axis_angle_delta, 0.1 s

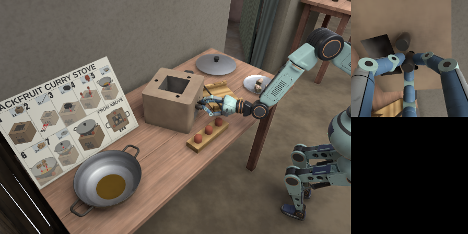R 613 378 111, 97 20 -12, 22 -68 70, 14, tips 0 -17 146, 13 7 145, -13 6 146. Base. Camera 252 1271 899, 37 -64 -68, -87 -50 0

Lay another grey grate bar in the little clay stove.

position: 0.3 0.1 0.0; rotation: -0.11 0.97 0.21 0.2; gripper: 0.0; thumb: -0.1 1.8 -1.0; index: -1.3 -0.8 -0.7; middle: 1.7 -1.3 -1.2
base: 0.0 0.0 0.0
